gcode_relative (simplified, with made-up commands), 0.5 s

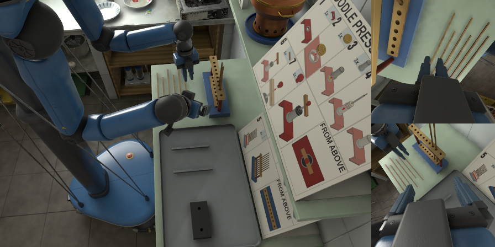R 425 -171 237, 46 54 -70, 77 -64 1, 94. L 460 79 105, 5 -11 -99, -100 -9 -4, 17. Base. Camera 278 -732 978, 11 55 -83, 97 -23 -2

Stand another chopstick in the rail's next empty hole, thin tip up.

T2 G91 G1 X-3.0 Y24.8 Z-26.2 A17.7 B2.1 C-8.3 S16.7
